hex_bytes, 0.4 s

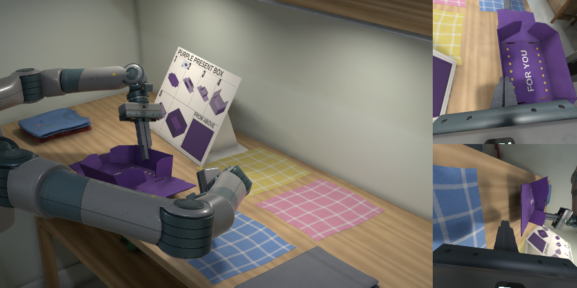R -95 916 1646, -43 60 68, -18 -79 59, 0. L -240 903 1939, 14 80 -59, -78 -27 -56, 2. Base. Camera 1754, -1 41 91, 100 3 0

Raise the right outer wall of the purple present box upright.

7EF7D881576787F697FFF80680B7C47DF89381DFF9800800800
